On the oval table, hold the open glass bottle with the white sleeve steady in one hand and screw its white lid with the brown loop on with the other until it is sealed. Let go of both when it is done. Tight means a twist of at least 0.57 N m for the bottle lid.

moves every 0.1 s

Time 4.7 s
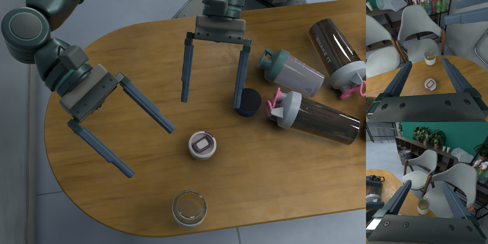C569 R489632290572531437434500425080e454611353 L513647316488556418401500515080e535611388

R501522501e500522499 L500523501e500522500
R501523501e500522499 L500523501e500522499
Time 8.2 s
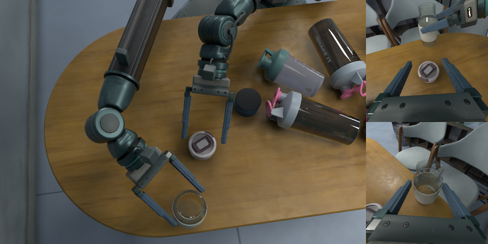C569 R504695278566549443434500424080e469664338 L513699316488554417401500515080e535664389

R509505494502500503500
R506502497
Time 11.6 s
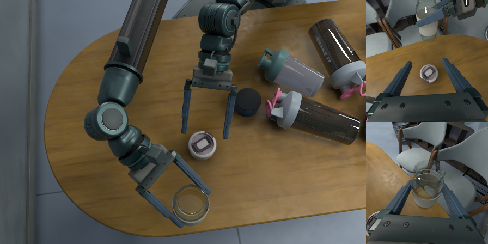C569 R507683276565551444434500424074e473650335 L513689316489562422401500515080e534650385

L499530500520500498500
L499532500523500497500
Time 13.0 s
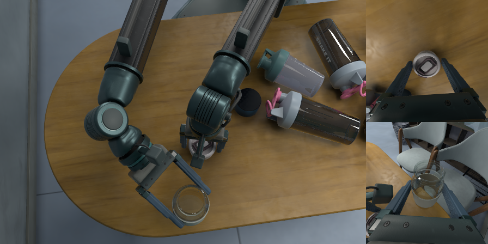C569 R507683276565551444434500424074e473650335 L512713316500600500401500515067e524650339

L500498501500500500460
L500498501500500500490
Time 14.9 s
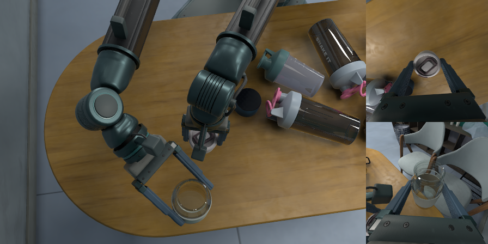C569 R507668276565551444434500424074e473636335 L513699316500600499401500515067e524636340

hold
R499498502 L500499502
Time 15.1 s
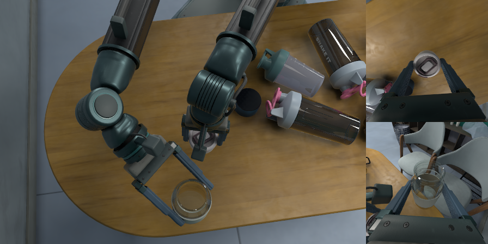C569 R507669276565551444434500424074e473636335 L512699316500600499401500515067e524636340

R497498503499500501500 L498498504501497501500
R494500504499499503500 L495497508503493502500
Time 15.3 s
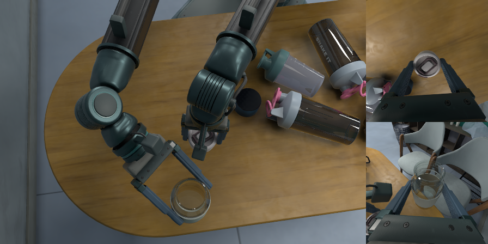C569 R506669276564552444435499424074e472636336 L512699317499600501401499511067e524636340

R488505506500498505500 L490497513505486504500
R483508509501498507500 L485496518507480506500
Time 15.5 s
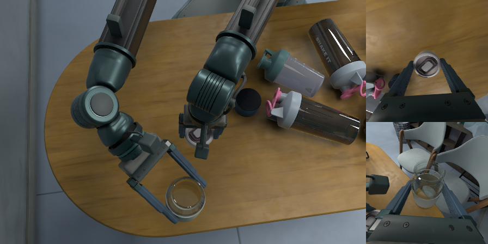C569 R503671277563555445436496423074e471636336 L509699320495600505400495499067e524636340

R476511513500497510500 L480495522510472507500
R471514515500495513500 L476492523514465508500
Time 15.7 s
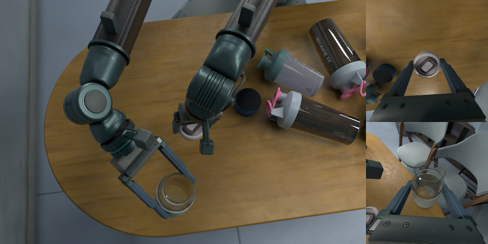C569 R497674280560560447439491422074e468636338 L505698325488599511403491476067e524636341

R465517517501495514500 L472489521517461509500
R462518519502495515500 L470486517519458509500
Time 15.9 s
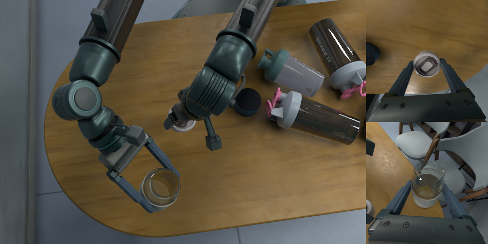C569 R490678284555567450443486419074e464636339 L499696329477595519416490447067e524636341

R462517520502495515500 L470484512521456507500
R461516521503494515500 L471481505523456506500
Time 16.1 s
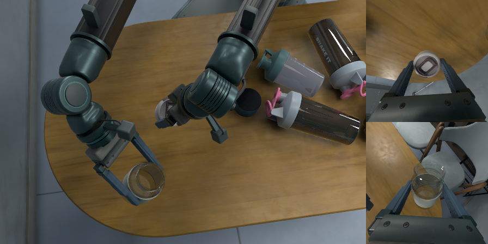C569 R481682289549574453448481417074e460636341 L492693332465591525438498421067e525636340

R461515521503494514500 L473479498524458506500
R460514521503495514500 L474477493525459506500
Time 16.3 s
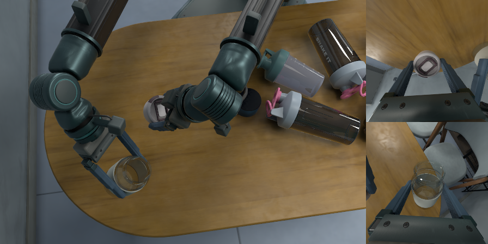C569 R473686293543579457454478414074e456636343 L486689331453584528465512407067e526636337

R460512521503495514500 L475475488527459505500
R461511521504495513500 L475474482529460505500
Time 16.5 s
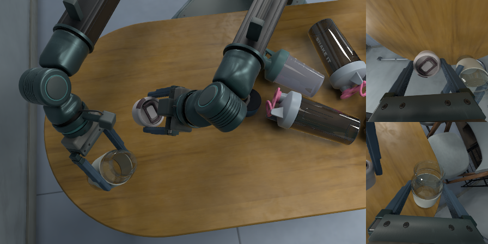C569 R464689298536585460460476412074e452636345 L480684328442576529494531405067e527636334

R463510521504495513500 L477474476530461504500
R466508520504496512500 L478474471531462504500
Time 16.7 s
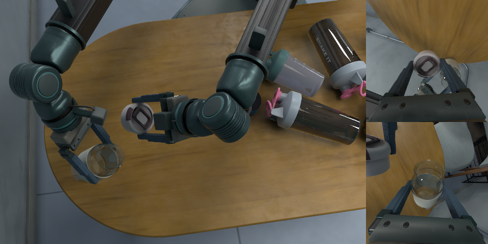C569 R456692302529589464465475410074e449636347 L475679322432568527519552417067e528636329

R473505516504497509500 L478476468529465503500
R478503513503498507500 L478481467526469502500
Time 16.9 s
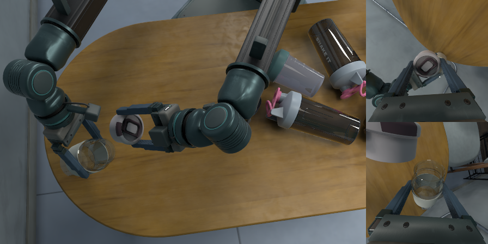C569 R452693305525591467468476408074e446636348 L472675316426563524533565432067e528636325

R485501509502498505500 L478492473517478499500
R492500506 L479502482508487496500
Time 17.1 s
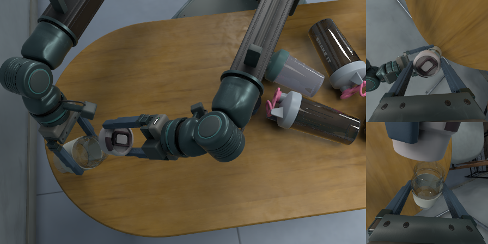C569 R448694307522593469470476407074e445636349 L465674309423561519546574450067e525636321

R497498503500499501500 L484506492502494495500
L490505498499499496500
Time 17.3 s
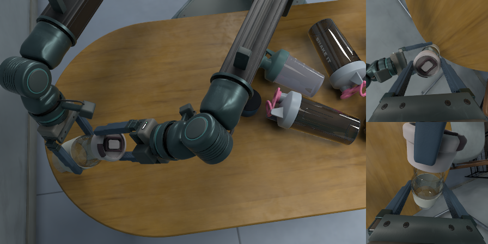C569 R447694307522593469471476407074e444636349 L463676308424563517549573453067e521636320

hold
hold
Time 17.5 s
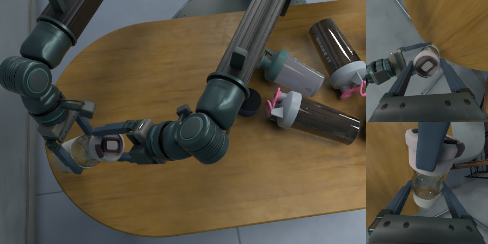C569 R447694307522593469471476407074e444636349 L462676307425564517550572452067e519636320

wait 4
L500498501
hold
hold
L499499501
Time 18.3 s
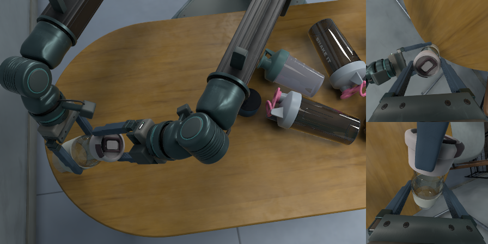C569 R447694307522593469471476407074e444636349 L462676307425564517550572452067e519636320

L498500499499500499500
L498502498498500498500
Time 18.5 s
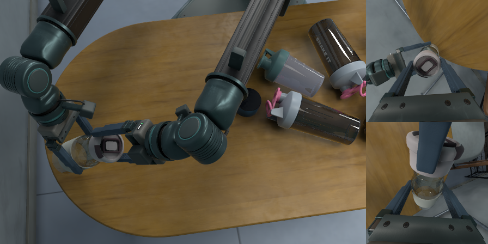C569 R447694307522593469471476407074e444636349 L461677307426565516551570451067e519636320

L497502499498500498500
L497501500499500498500
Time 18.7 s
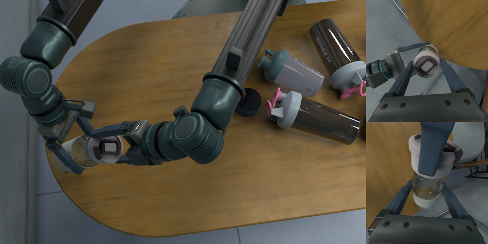C569 R447694307522593469471476407074e444636349 L460678307427567515552569450067e518636320

L497500500
L498500501499501499500
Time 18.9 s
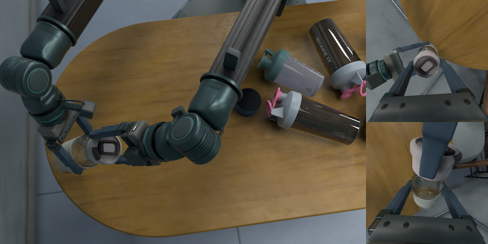C569 R447694307522593469471476407074e444636349 L460678306428567515553569450067e516636320

L498499503
L498498504
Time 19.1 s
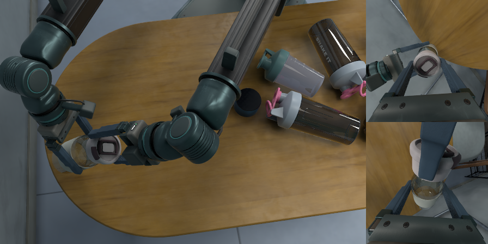C569 R447694307522593469471476407074e444636350 L459679307428568515553568449067e516636320

L498497504
L499498504500500500500
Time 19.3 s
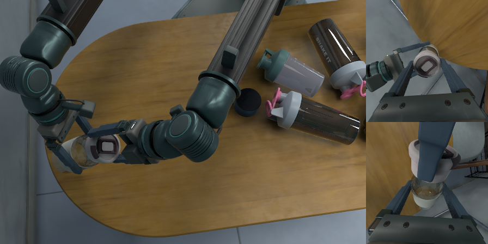C569 R447694307522593469471476407074e444636350 L459678307428567515553568449067e516636321

L499499503499500500500
L498499502498499500500
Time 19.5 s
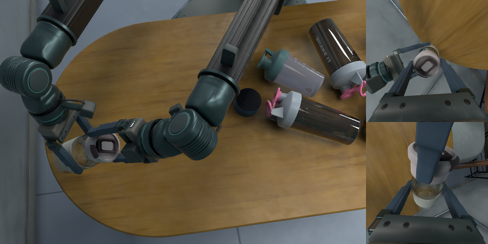C569 R447694307522593469471476407074e444636350 L459679308428568514553567449067e515636322

L498500502497499500500
L498500502497499499500
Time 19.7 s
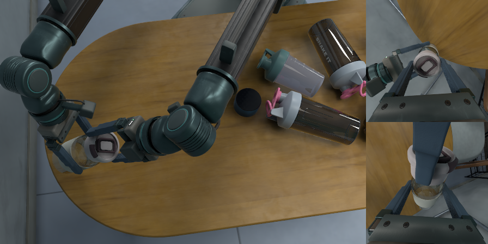C569 R447694307522593469471476407074e444636350 L458679308428569511554566448067e515636323

L498501501496499499500
R500497501 L497501501496499498500
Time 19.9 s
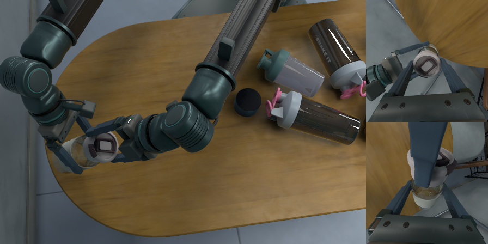C569 R447694307522593469471476407074e444636350 L458680308429570509555563446067e514636325

L497502501496499498500
L497501500496499498500
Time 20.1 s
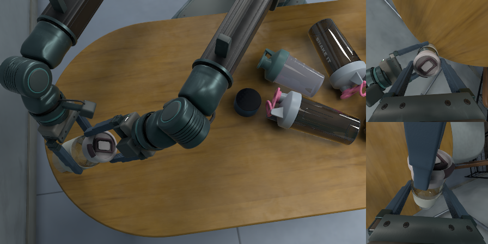C569 R447694307522593469471476407074e444636350 L457680308430571507556562445067e513636326

L498501500496499498500
L499500501
